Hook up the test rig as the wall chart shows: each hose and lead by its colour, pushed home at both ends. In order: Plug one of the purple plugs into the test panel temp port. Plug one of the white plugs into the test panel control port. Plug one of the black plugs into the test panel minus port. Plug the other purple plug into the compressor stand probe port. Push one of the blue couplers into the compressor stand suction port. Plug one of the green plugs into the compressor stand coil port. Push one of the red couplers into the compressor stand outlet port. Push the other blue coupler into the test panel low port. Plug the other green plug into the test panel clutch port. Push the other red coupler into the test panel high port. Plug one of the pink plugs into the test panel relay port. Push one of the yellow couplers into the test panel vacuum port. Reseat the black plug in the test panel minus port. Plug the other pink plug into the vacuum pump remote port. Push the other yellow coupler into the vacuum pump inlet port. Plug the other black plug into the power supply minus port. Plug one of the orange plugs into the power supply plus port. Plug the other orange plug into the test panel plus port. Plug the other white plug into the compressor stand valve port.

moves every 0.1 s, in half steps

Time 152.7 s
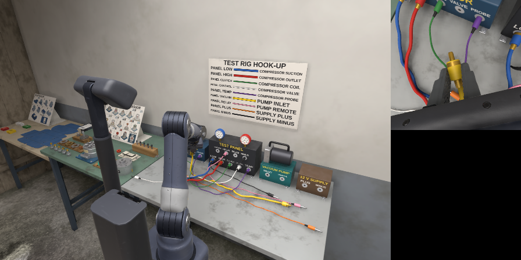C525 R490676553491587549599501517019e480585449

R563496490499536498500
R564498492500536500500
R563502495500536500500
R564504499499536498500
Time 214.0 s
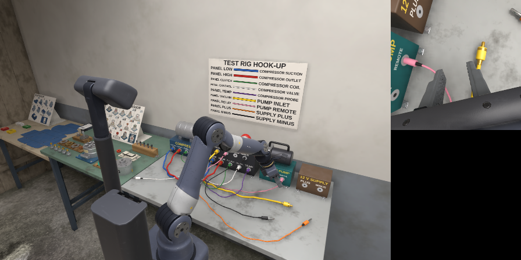C525 R599685487550586499498500400035e509591445

R490510470500538500500
R493514471500538500500
R495518474500538500500
R499520477500532500500
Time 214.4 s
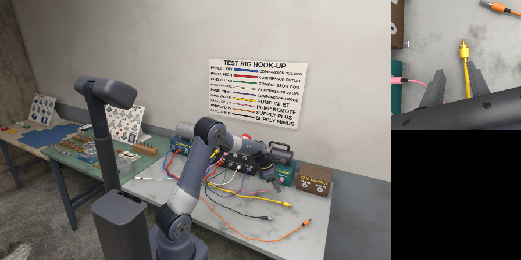C525 R597688480547586483466500406035e511593447

R504524483498522501500
R505520490500514500500
R501512494
hold
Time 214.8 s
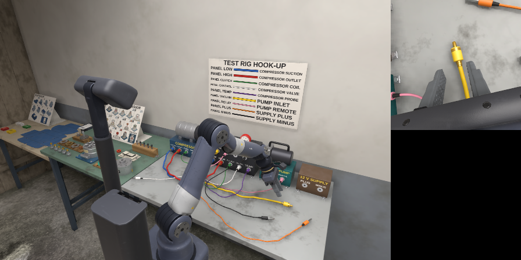C525 R598692477545586478455500411035e514595449

R499498498
hold
hold
R508516495500502500500
R517532489
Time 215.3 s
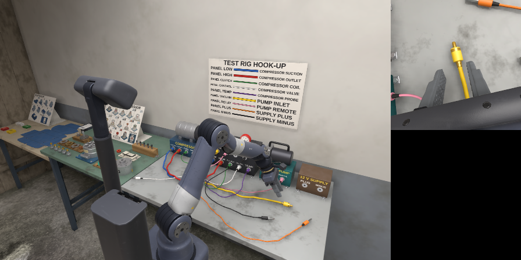C525 R598693477545586477455500411035e514595449

R521540484500502500500
R519538485500502500500
R516534487
R513528491
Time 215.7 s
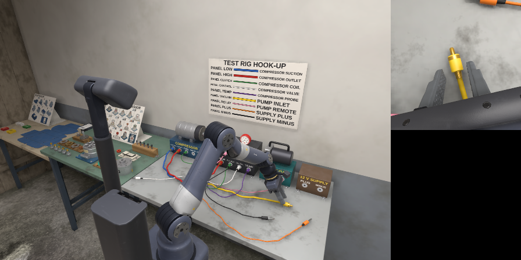C525 R602701475544587477454500411035e520599451

R510520494
R508514495
R505510497
R502506496
